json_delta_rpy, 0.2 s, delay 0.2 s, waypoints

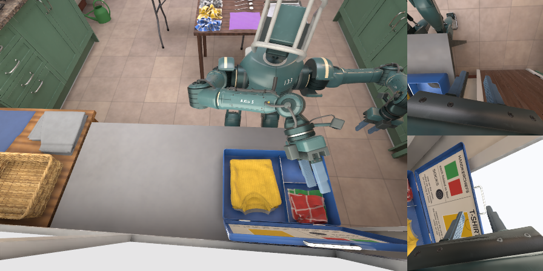R 606 11 1251, 86 32 -40, 42 0 91, 50. L 277 418 973, 1 -2 -100, 25 97 -1, 41. Base. Camera 723 -242 1725, -46 -7 -89, -7 100 -5

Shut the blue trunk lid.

{"right": {"position": {"x": 8.1, "y": -7.1, "z": 15.9}, "rotation": {"roll": 0.2, "pitch": -3.3, "yaw": 0.3}}, "left": {"position": {"x": 0.0, "y": 0.1, "z": 0.5}, "rotation": {"roll": 0.0, "pitch": 0.0, "yaw": 0.8}}, "base": {"forward": 0.0, "left": 0.1, "turn_left": 0.0}}
